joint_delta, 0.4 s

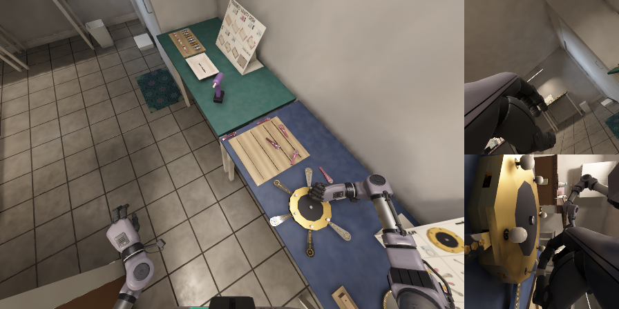R joints -2 47 79 113 -89 -157, 380 -375 37, 55 55 -62, -61 78 15, 1, tips 15 35 108, 22 56 109, 5 45 63, -12 43 56, -28 40 51. L joints -55 24 117 -96 -52 125, 261 400 144, 63 44 -64, -53 -37 -77, 34, tips 15 -22 125, 23 -72 125, 5 -72 125, -11 -40 66, -27 -38 59. Torso joints 634. Base. Head 0 66. Camera 220 0 786, 41 0 -91, 0 -100 0

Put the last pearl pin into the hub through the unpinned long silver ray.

R503497498496499500499t504514493i499486491m500500500r500500500l500500500 L500500500500500500501t500501500i500500500r500500500l500500499 B500500500
